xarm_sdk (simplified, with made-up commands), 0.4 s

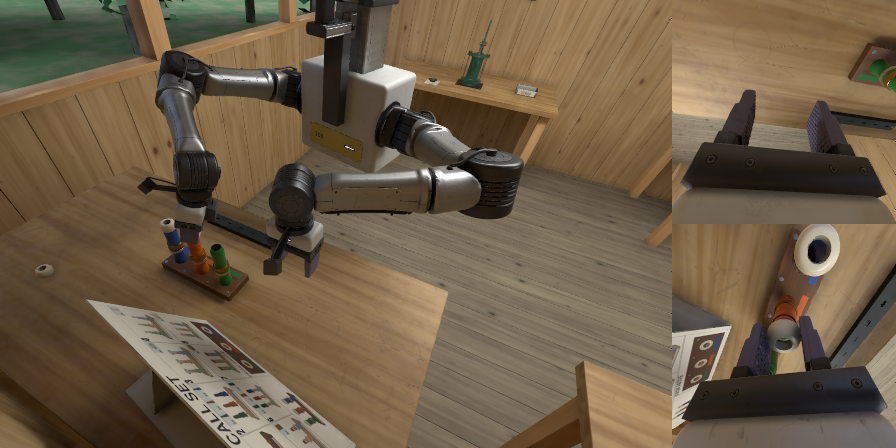R 594 -20 162, 18 -20 -96, -73 -68 0, 35. L 523 246 200, 0 0 -100, 21 -98 0, 60. Base. Camera 825 552 692, -61 -43 -67, -62 78 6
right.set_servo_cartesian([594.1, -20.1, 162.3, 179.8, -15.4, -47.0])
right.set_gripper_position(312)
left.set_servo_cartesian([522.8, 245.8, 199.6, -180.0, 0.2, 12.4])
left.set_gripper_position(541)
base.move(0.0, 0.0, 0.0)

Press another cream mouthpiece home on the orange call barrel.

right.set_servo_cartesian([597.0, -23.7, 159.9, 179.6, -5.2, -47.0])
right.set_gripper_position(258)
left.set_servo_cartesian([522.8, 245.7, 199.4, -180.0, 0.2, 12.4])
base.move(0.0, 0.1, 0.0)
